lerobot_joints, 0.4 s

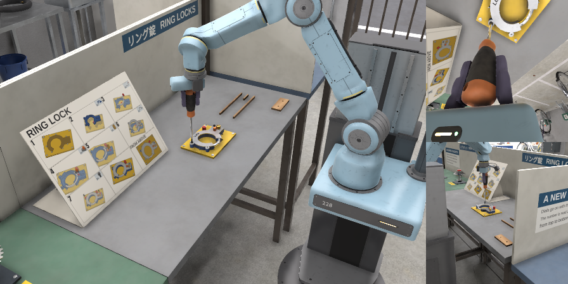R joints 96 31 29 90 -38 73 -125, 181 -518 1033, -1 -2 -100, -67 74 -1, 33. Torso joints 497. Camera 1214 113 1679, -73 -40 -55, -48 88 0
{"j1.pos": 95.7, "j2.pos": 30.9, "j3.pos": 28.9, "j4.pos": 90.4, "j5.pos": -38.0, "j6.pos": 73.2, "j7.pos": -124.6, "grip.pos": 45, "t1.pos": 497.2}

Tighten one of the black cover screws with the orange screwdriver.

{"j1.pos": 88.0, "j2.pos": 30.3, "j3.pos": 19.2, "j4.pos": 89.5, "j5.pos": -32.2, "j6.pos": 74.0, "j7.pos": -78.3, "grip.pos": 32, "t1.pos": 496.3}
